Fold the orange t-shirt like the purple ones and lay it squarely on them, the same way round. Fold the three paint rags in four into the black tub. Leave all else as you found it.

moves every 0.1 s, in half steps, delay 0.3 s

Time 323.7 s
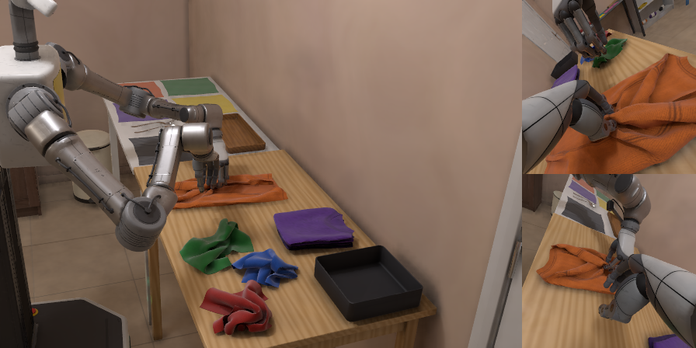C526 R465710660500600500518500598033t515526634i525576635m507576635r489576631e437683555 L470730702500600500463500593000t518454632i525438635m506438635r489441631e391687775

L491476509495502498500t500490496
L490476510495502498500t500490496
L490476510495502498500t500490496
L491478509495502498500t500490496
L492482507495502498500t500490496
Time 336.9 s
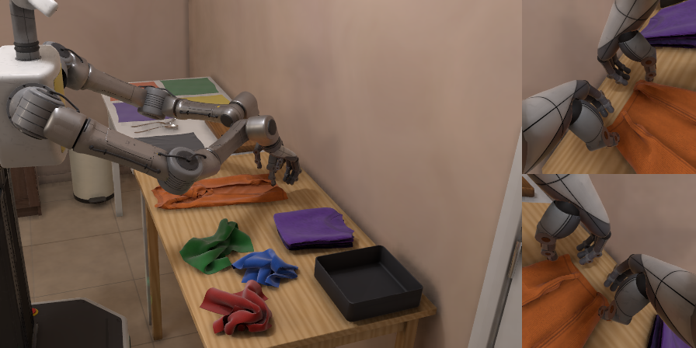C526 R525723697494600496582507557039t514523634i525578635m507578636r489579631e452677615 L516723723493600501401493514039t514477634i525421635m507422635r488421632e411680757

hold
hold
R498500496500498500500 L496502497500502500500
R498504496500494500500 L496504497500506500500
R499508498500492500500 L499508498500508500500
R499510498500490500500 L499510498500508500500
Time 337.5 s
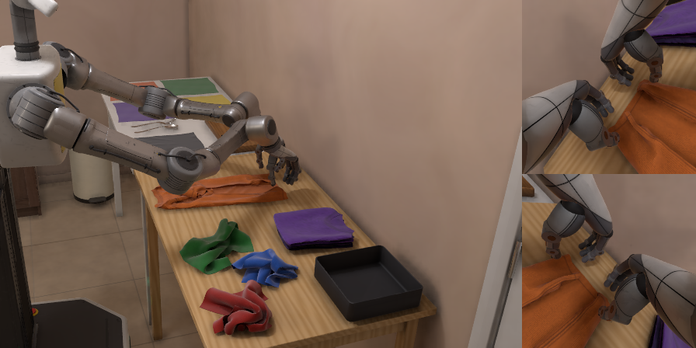C526 R525723698495600496581507558039t514523634i525578635m507578636r489579631e452677616 L517723724493600501401493513039t514477634i525421635m507422635r488421632e412680757

R497510499500492500500 L497510499500508500500
R496510497500494500500 L497510499500506500500
R496512497 L497512499
R497512499 L496512497
R497514499 L496514497
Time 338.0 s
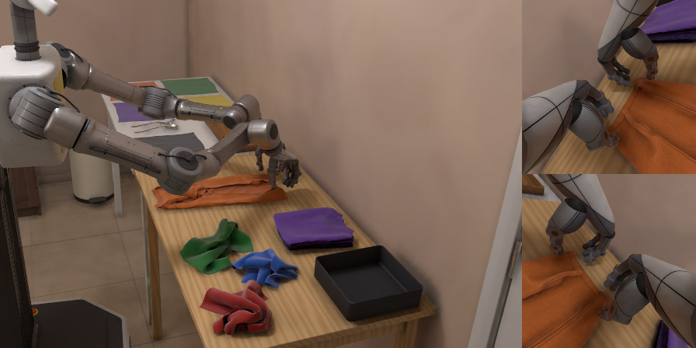C526 R525726697495600495577507563039t514523634i525578635m507578636r489579631e452677616 L517726724493600501402493520039t514477634i525421635m507422635r488421632e412680757

R496514497 L499514498
R498514496 L499514498
R499514498 L497514499
R497514499 L497514499
R497512499 L497510499
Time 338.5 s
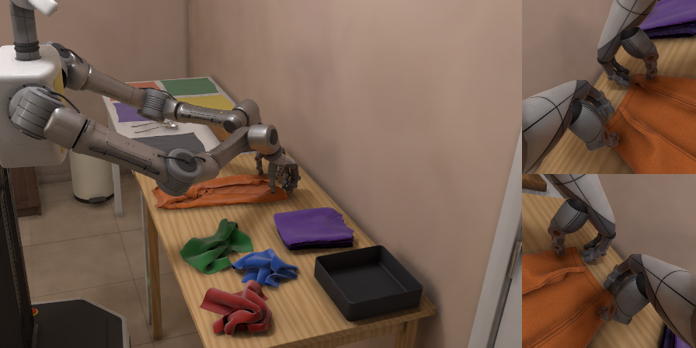C526 R525730697495600495576507564039t514523634i525578635m507578636r489579631e451678616 L517730724493600501402493520039t514477634i525421635m507422635r488421632e411682756

R496508497 L497508499
R497504499 L497506499
hold
R499502498
hold
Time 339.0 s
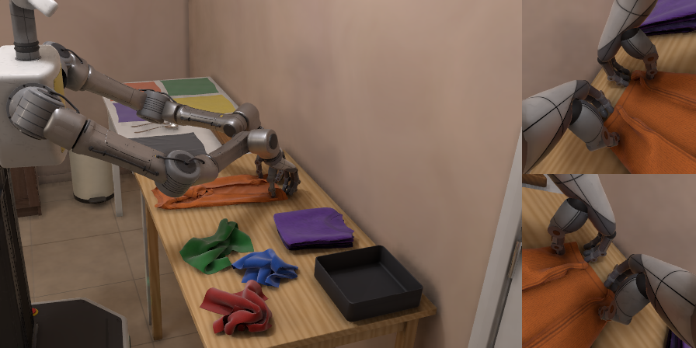C526 R525734697495600495576507564039t514523634i525579635m507578635r489579631e450680617 L517733724493600501402493520039t514477634i525422635m507422635r488421632e411683755

hold
R496502497t500501500m500499500r500497500 Li500499500r500502500
R495502496t501508499i500496500m500498500r500494500 L494502501t500493499i500503500m500502499r500505500
R493502495t501514497i499493499m500496499 L491502500t501487498i499506499m500504499
R493502495t501517496i499490498m500495498r500496500 Lt501483497i499509499m499505499r500503500
R494502494t501513497i499491498m500495499r500497500 L494502501t501487497i499508499m500505499r500503500
R494500494t500508498i500494499m500496499r500497500 L492500502t500491497i500506499m500505499r500504500
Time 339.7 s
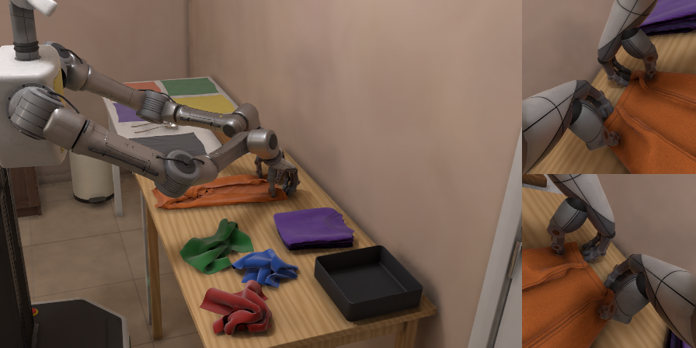C526 R525734697495600495576507564034t515527634i525577635m507577635r489575631e450680617 L516733724494600501402493520035t515474634i525423635m507423635r488425632e411683755

Rt499505499i500496499m500496500r500497500 L492500502t499494498i500505499m500505499r500505500
R494498497t499505500i500496500m500496500r500497500 L493500499t499495499i500504499m500504500
R493498495t499504499r500497500 L493498499t499497500i500504500
Rt499505499i500495500m500497500r500497500 L493498499t499496500i500504500m500502500r500502500
R495500496t499505499i500494499m500496500r500496500 Lt499496500m500503500r500503500
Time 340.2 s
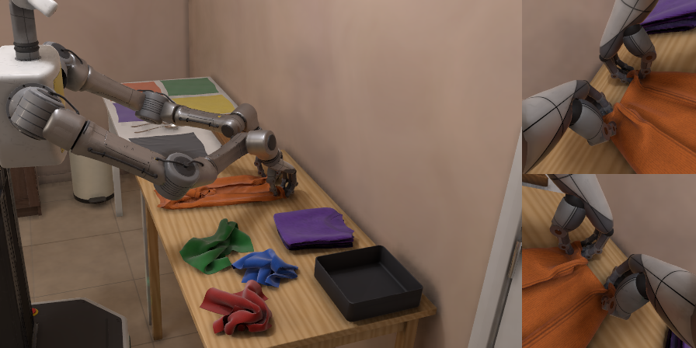C526 R524734696495600495576507564011t517542631i524567633m507569634r489570631e450681615 L515734724493600501402493520009t518458630i524433633m506431633r488431632e409684756

R495500496t499504499 L496500500t499495499i499505499m500504500r500504500
R494500494t499505499i499495499m500496500r500497500 L494500501t499495499m500504500r500504500
R493500495t499505499i499495499m499496499r500497500 L493500499t499495498i499506498m500504499
Rt499506498i499494498 L493500499t499494498r500502500
R495500496t500507498i499493498m500496499r500498500 L494500501t500494498i500507498m500503499r500502500
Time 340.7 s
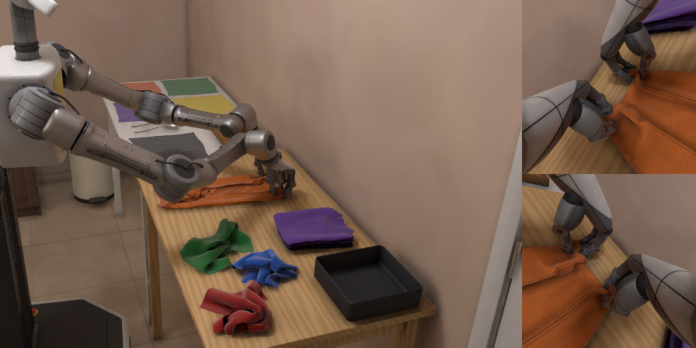C526 R523734695495600495576507564004t518545631i525564634m507566635r489564631e449682614 L514734724493600501402493520003t518455631i524435634m507435634r488435632e409685757

R494500494t500507498 L494500501t500494498
R494500494t500507498r500499500 L492500502t500494498
R494500494t500507498i499493498m500495499r500498500 L492500502t500494498m500503499
Rt500507497m500495498 L494500501t500493498
R495502496t500508497i499492497 Lt500493498m499504499r500501500
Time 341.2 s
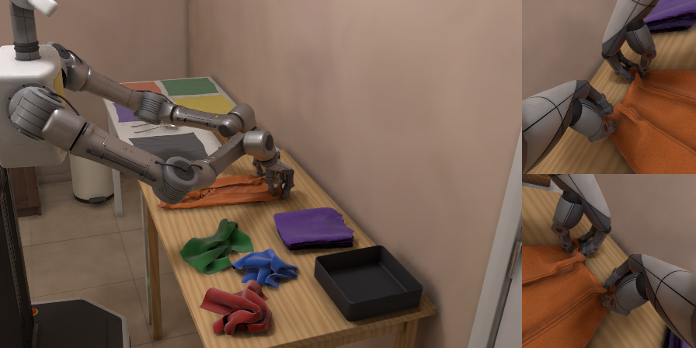C526 R522734695495600495576507564002t518546631i524563635m507565635r489561631e449682612 L513734724493600501402493520002t518455631i525436634m507436634r489438632e408685757

Rt500508497m499495498r500499500 L496500500t500493498i499507498
Rt500508497 Lt500493497
Rt500508497 Lt500493497i499508498r500501499
Rt500508497 L498500501t500493497m500504499
Rt500508497 Lt500493498
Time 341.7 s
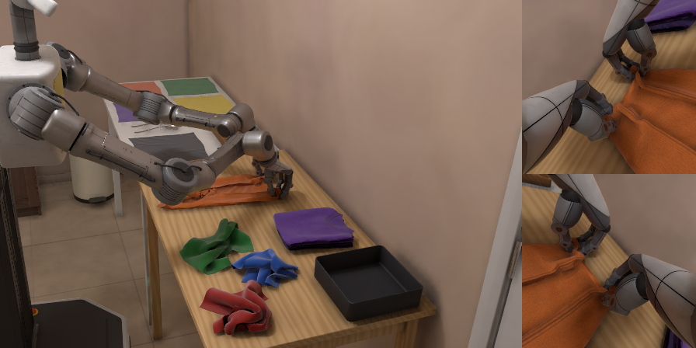C526 R521734694495600496576507564002t518546631i524563635m506564635r489559632e449683611 L512734724493600501402493520002t518454632i525436634m506436635r489439632e407686758

Rt500508497 Lt500492498r500501500
Rt500508497 Lt500491497i499508498m500504498
Rt500508497 Lt500491497m500505498r500502500
R498500496t500508497 Lt500491496i499509497
R498496496t500508497 L496496500t500491496
R495490496t500508497 L493490499t500490496m500505498
R493484495t500508497 L493484499t500490496
R493480495501500502500t500508497 L493480499501502502500t500490496
R493478495499500503500t500508497 L492476498499502503500t500490496
R491476496t500508497 L490474499t500490496
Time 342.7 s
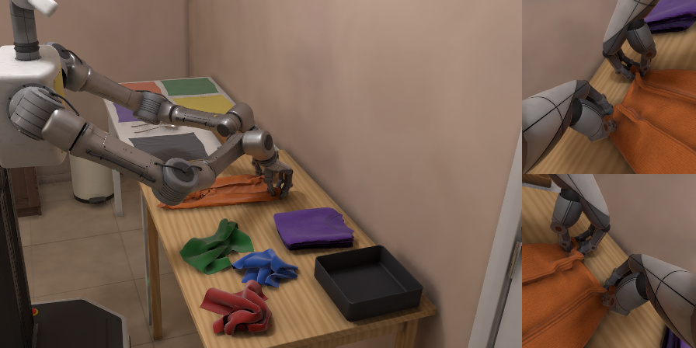C526 R521733694495600495576507564002t518546631i524563635m506564635r489559632e449683611 L511733725493600501402493520002t518455632i525437635m506437635r489441631e407686759

R491474496t500508497 L491476500t500490496
R491474496499500503500t500508497 L490474499501500502500t500490496
R491474496t500508497 L490474499t500490496
R493476495t500508497 L491476500499500503500t500490496
R493478495501500502500t500508497 L491480500t500490496
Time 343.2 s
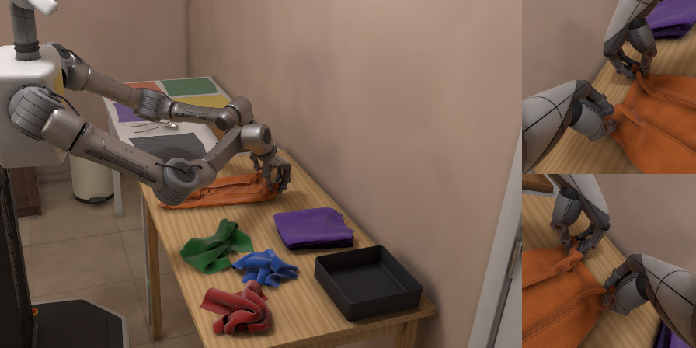C526 R519728693494600495576508564002t518546631i524563634m506563635r489559631e450682609 L510727724492600501403492521002t518455632i525437635m506437635r489441631e407684761

R493482495t500508497 L492482498t500490496
R495486496t500508497 L495486498t500490496
R496490497498500501500t500508497 L496490500t500490496
Rt500508497 Lt500490496
Rt500508497 Lt500490496
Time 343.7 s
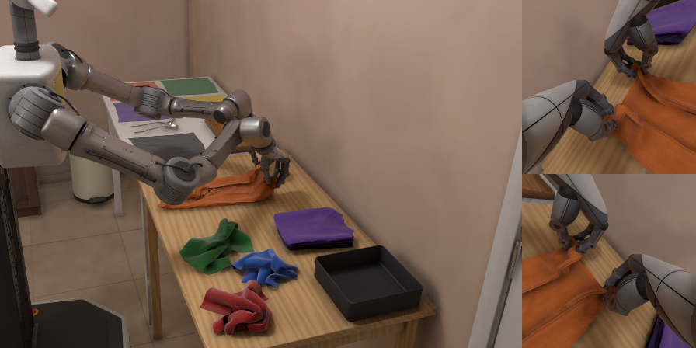C526 R517722693492600495576509564001t518546631i524563635m506563635r489559631e451680607 L508722724490600501403491521001t518455632i525437635m506437635r489441631e407682762

Rt500508497 Lt500490496
Rt500508497 Lt500490496
Rt500508497 Lt500490496
Rt500508497 Lt500490496
Rt500508497 Lt500490496
Rt500508497 Lt500490496
Rt500508497 Lt500490496
Rt500508497 Lt500490496
Rt500508497 Lt500490496
Rt500508497 Lt500490496
Rt500508497 Lt500490496
Rt500508497 Lt500490496
Rt500508497 Lt500490496
Rt500508497 Lt500490496
Rt500508497 Lt500490496
Rt500508497 Lt500490496
Rt500508497 Lt500490496
Rt500508497 Lt500490496
Rt500508497 Lt500490496
Rt500508497 Lt500490496
Rt500508497 Lt500490496
R496494497t500508497 L497494499501500502500t500490496
R493486495501500502500t500508497e507488496 L492486498499500503500t500490496
R487478493499500503500t500508497 L486476496499500503500t500490496
R479468491498500505500t500508497 L479468495500500504500t500490496
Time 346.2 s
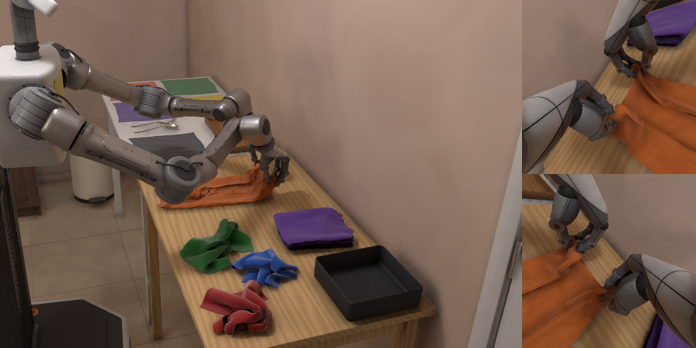C526 R517721693491599495576510564001t518546631i524563635m506563635r489559631e451680607 L507721724490600501403490521001t518455632i525437635m506437635r489441631e407682763

R472460490498500505500t500508497 L474460494498500505500t500490496
R467456490498500505500t500508497 L470456491498500505500t500490496e505480513
R466454489498500505500t500508497 L467454490499500507500t500490496
R466454489498500505500t500508497 L466454491t500490496
R465456490t500508497 L465456490500500504500t500490496
